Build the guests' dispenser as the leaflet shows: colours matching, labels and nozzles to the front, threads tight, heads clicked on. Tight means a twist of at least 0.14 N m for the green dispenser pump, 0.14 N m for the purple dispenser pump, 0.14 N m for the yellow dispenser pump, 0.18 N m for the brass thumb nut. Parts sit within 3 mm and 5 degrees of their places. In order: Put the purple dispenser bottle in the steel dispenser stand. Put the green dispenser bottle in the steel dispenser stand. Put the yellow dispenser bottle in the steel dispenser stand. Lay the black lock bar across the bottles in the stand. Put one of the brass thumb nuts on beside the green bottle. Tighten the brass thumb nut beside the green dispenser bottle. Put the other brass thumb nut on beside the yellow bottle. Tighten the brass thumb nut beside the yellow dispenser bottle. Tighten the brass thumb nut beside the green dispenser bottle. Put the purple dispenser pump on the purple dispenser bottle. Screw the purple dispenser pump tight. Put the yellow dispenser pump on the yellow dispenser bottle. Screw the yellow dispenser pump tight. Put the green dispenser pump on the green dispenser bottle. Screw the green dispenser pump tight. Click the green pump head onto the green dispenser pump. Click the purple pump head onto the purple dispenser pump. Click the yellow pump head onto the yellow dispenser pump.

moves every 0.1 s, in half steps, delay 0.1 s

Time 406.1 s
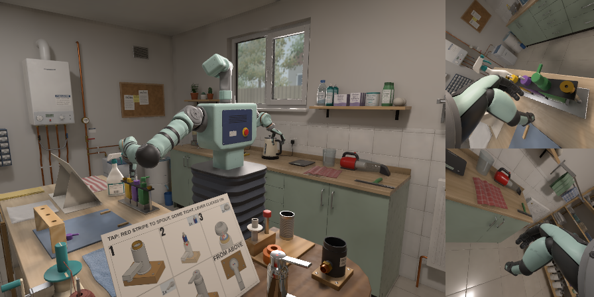C510 R594570705500600500600500499040t512513604i518566605m503566605e504554702 L382593575496600497532499405039t513486605i518435605m503435605e429548495

L441524409497492508500e533504489
L439526412497492508500e525506493
L441528413495492509500e518510498
L441526413495492509500
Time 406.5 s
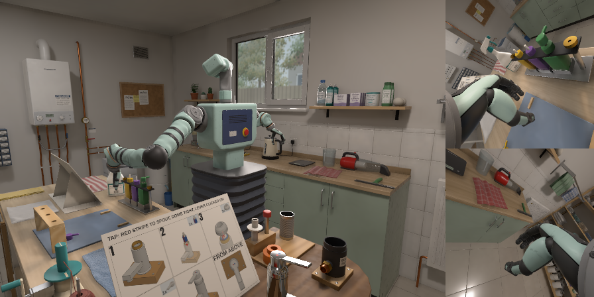C510 R594570704500600500600500499040t512513604i518566605m503566605e504554702 L368599555491599495537499407039t513486605i518435605m503435605e437549491

L441526411497492508500
L441528411497492508500
L441530411495492509500
L441534413495492509500
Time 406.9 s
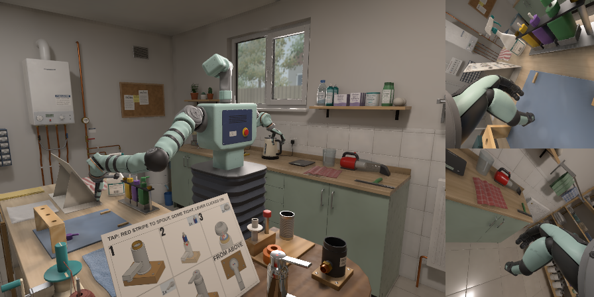C510 R594570704500600500600500499040t512513604i518566605m503566605e504554702 L355605535485599493543500410039t513486605i518435605m503435605e437551493

L442538417495492509500
L444544419495492509500
L451550426495492507500
L462554443496494504500
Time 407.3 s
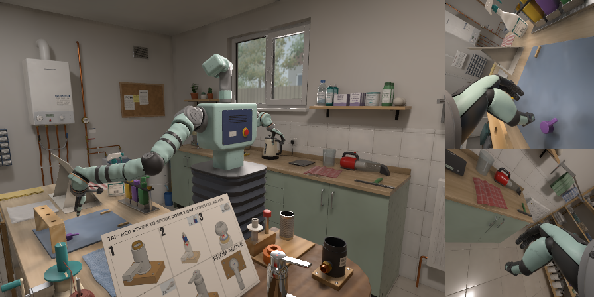C510 R594570704500600500600500499040t512513604i518566605m503566605e504554702 L342615516481598490548501412039t513486605i518435605m503435605e431556498

L476550464496496504500
L488540483
L495526494
L500510500
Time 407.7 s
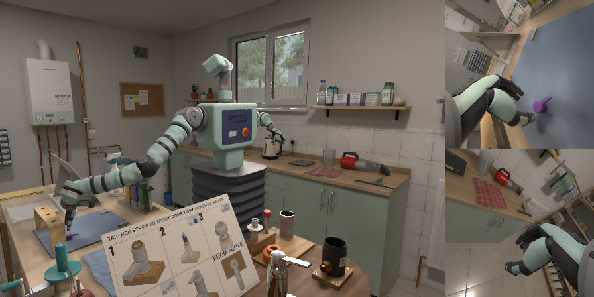C510 R594569704500600500600500499040t512513604i518566605m503566605e504554702 L337625508479597489550501413039t513486605i518435605m503435605e424561506

hold
hold
hold
L500514502500498500500
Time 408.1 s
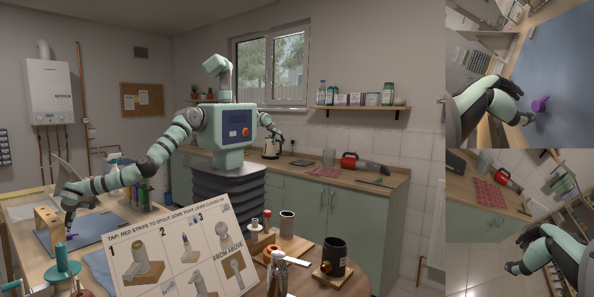C510 R594569704500600500600500499040t512513604i518566605m503566605e504554702 L337626508479597488550500413039t513486605i518435605m503435605e423562507

L500532500500496500500
L500536500
L502530502
L502520502
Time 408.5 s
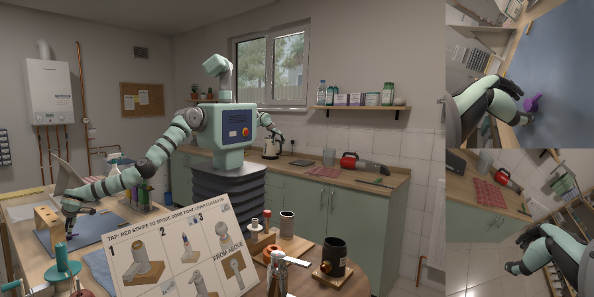C510 R594569704500600500600500499040t512513604i518566605m503566605e504554702 L337633508479597488551500414039t513486605i518435605m503435605e421564510

L502512500
L502504500
hold
hold
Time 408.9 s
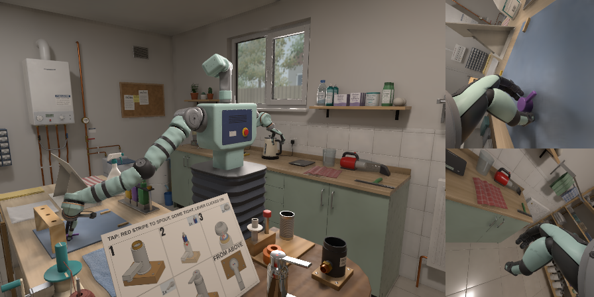C510 R594569704500600500600500499040t512513604i518566605m503566605e504554702 L337636508479597488551500414039t513486605i518435605m503435605e419565513

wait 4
Lt500493500i500505500m500506500
Lt500488500i500511500m500512500
Lt500487500i500511500m500513500
L502496500t500495500m500506500
Lt500499499i500501500m500501499
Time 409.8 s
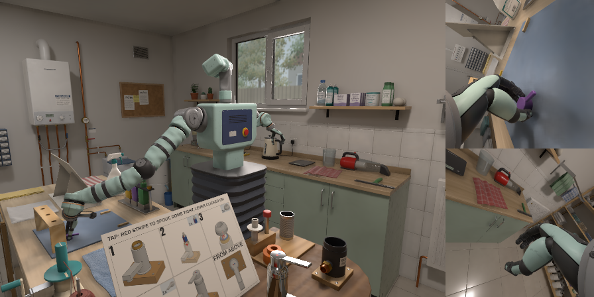C510 R594569704500600500600500499040t512513604i518566605m503566605e504554702 L337636508479597488551500414021t513478605i518443605m503444606e419565513

Lt501491497i500504498m501502498
Lt502483494i500509497m501505497
Lt502479493i499512496m500507497
L502486500t501481494
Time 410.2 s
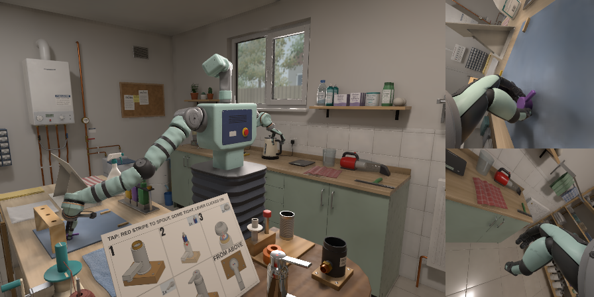C510 R594569704500600500600500499040t512513604i518566605m503566605e504554702 L337636508479597488551500414019t513477604i518444605m504445605e419565513

L502468500i499512496
L502442502t501485495i500511497m501506498
L502416500t501488497i500509498m501505499
L504398502t501486496i499510497m501506498
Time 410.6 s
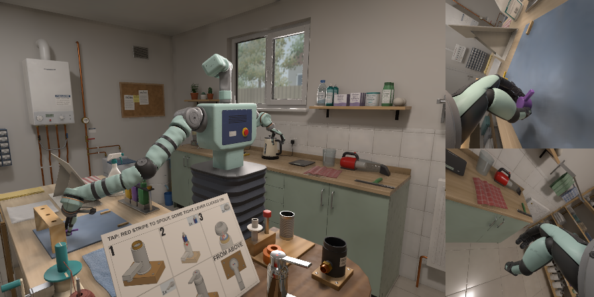C510 R594569704500600500600500499040t512513604i518566605m503566605e504554702 L337630508479597487552500414018t513475604i518444605m503445605e422563508

L505386506t501484495i499511497m501507498
L512390525500496500500t502482494i499512496
L526410558500490500500m500507497
L538432585502488500500
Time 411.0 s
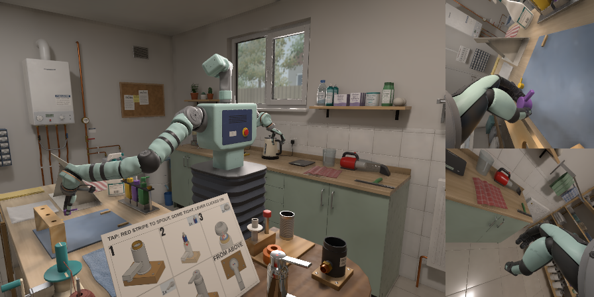C510 R594569704500600500600500499040t512513604i518566605m503566605e504554702 L338607510479597486553499415018t513476604i518445605m504445605e429553497

L546450600502486500500
L549466608502484500500e519486486
L551474610502484500500e508502497
L549480610502486500500e499512506
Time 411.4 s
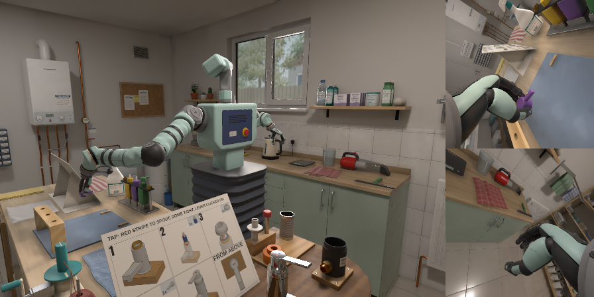C510 R594570704500600500600500499040t512513604i518566605m503566605e504554702 L347596531481597484562499422018t513476604i518445605m503446605e435546491

L549484610502484500500e487522515
L549484610502484500500e478530524
L551486608502484500500e467536535
L549484608502484500500e456538544
